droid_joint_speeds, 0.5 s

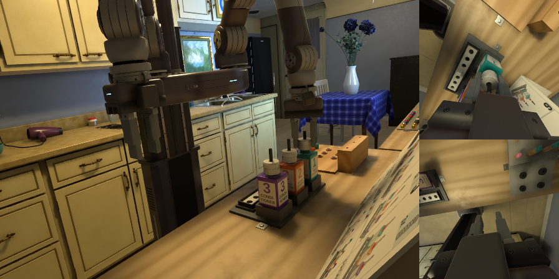R joints 39 13 36 114 0 18 -40, 285 -374 228, -1 1 -100, 1 -100 -1, 30. L joints -22 34 38 94 -1 14 135, 390 58 137, 1 0 -100, 92 39 1, 35. Torso joints 882. Base. Camera 715 -634 347, -69 69 -23, 72 68 -11

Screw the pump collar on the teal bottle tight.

[0.00, 0.00, 0.00, 0.00, 0.00, 0.00, 0.00, 0.68, -0.01, 0.03, -0.04, 0.02, -0.03, 0.00, -2.14, 0.66, 0.000, 0.000, 0.000, 0.000]
